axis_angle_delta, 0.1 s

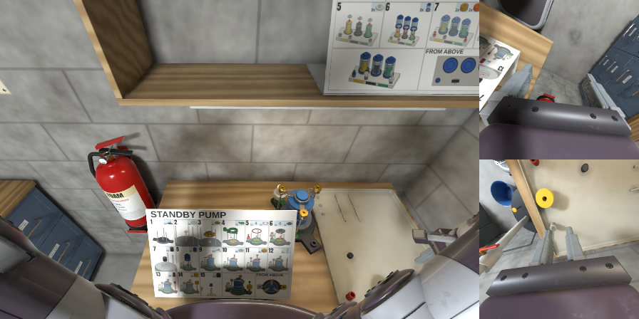R 229 -479 191, 2 1 -100, 100 -7 2, 26. L 136 386 178, 0 -1 -100, -30 95 -1, 94. Base. Camera 23 1 770, 72 1 -69, 1 -100 0

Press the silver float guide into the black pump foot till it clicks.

right position: -2.3 -3.8 -0.6; rotation: -0.88 0.48 -0.04 0.8
left position: 0.0 0.0 0.0
base: 0.0 0.0 0.0
